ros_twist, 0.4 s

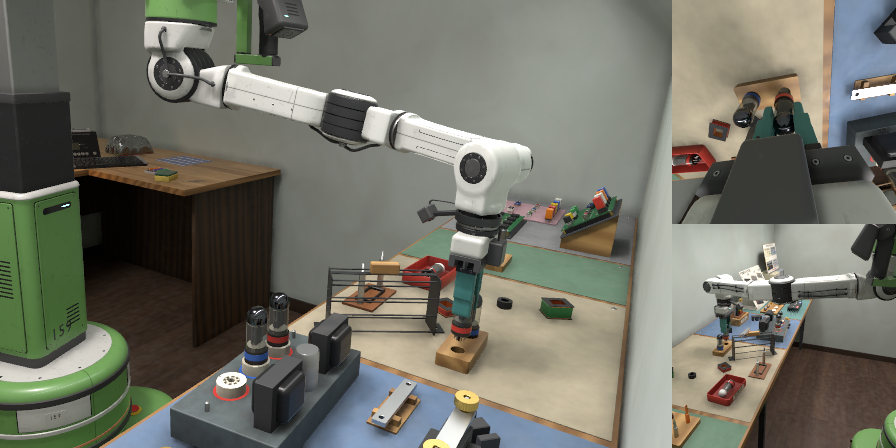R 957 -222 103, -1 0 -100, -24 -97 0, 28. Base. Camera 939 -1058 452, -23 93 -27, 96 25 7

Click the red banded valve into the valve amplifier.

twist: {linear: {x: -0.047, y: -0.047, z: 0.237}, angular: {x: 0.00, y: -0.01, z: 0.02}}
gripper: {position: 0.001}
cmd_vel: {linear: {x: 0.000, y: 0.000}, angular: {z: 0.000}}
